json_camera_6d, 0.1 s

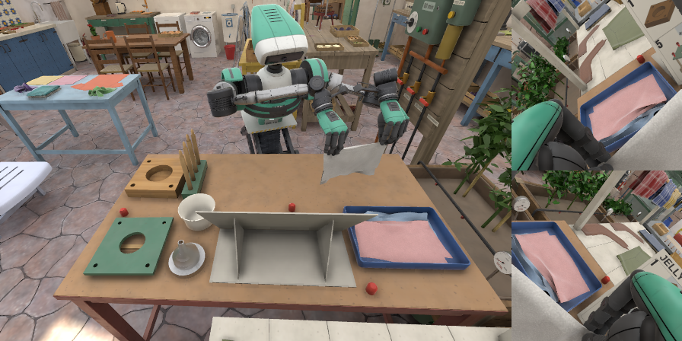R 271 -68 817, 9 84 53, 40 46 -80, 0, tips 15 37 125, 21 50 125, 4 51 127, -13 47 122, -28 49 109. L 451 -102 849, 5 85 52, -6 -52 85, 0, tips 17 -34 124, 21 -48 125, 5 -46 126, -12 -47 122, -28 -49 110. Base. Camera 696, -3 -77 -63
{"right": {"position": [0.271, -0.068, 0.817], "rotation": [0.914, -0.280, 0.294, 0.396, 0.456, -0.797], "gripper": 0.000, "thumb": [0.015, 0.037, 0.125], "index": [0.021, 0.050, 0.125], "middle": [0.004, 0.051, 0.127], "ring": [-0.013, 0.047, 0.122], "little": [-0.028, 0.049, 0.109]}, "left": {"position": [0.451, -0.102, 0.849], "rotation": [-0.997, 0.076, -0.025, -0.061, -0.517, 0.854], "gripper": 0.000, "thumb": [0.017, -0.034, 0.124], "index": [0.021, -0.048, 0.125], "middle": [0.005, -0.046, 0.126], "ring": [-0.012, -0.047, 0.122], "little": [-0.028, -0.049, 0.110]}, "base": [0.000, 0.000, 0.000]}

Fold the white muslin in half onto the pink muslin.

{"right": {"position": [0.272, -0.066, 0.816], "rotation": [0.914, -0.280, 0.294, 0.396, 0.459, -0.795], "gripper": 0.000, "thumb": [0.016, 0.056, 0.118], "index": [0.020, 0.040, 0.122], "middle": [0.005, 0.044, 0.123], "ring": [-0.013, 0.048, 0.122], "little": [-0.028, 0.049, 0.109]}, "left": {"position": [0.453, -0.100, 0.848], "rotation": [-0.997, 0.075, -0.023, -0.059, -0.521, 0.852], "gripper": 0.000, "thumb": [0.017, -0.051, 0.119], "index": [0.020, -0.038, 0.121], "middle": [0.005, -0.041, 0.122], "ring": [-0.012, -0.048, 0.122], "little": [-0.028, -0.050, 0.110]}, "base": [0.016, 0.023, -0.093]}
